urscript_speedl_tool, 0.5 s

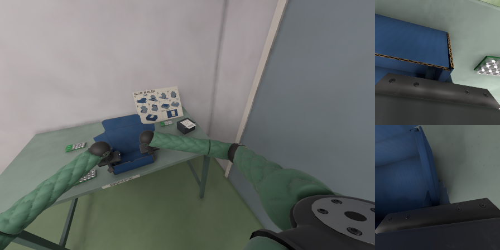R -243 654 578, -13 94 31, 92 -1 39, 9. L -449 656 488, -12 95 30, -92 1 -38, 10. Base. Camera 1527, 0 58 81, 100 0 0

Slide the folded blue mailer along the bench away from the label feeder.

speedl(in_tool([0.034, -0.026, 0.014, -0.01, -0.01, 0.01]), a=5) # right
rq_move(171) # right
speedl(in_tool([-0.034, 0.027, 0.013, 0.00, -0.01, 0.00]), a=5) # left
rq_move(172) # left
set_base([0.000, 0.000, -0.002])
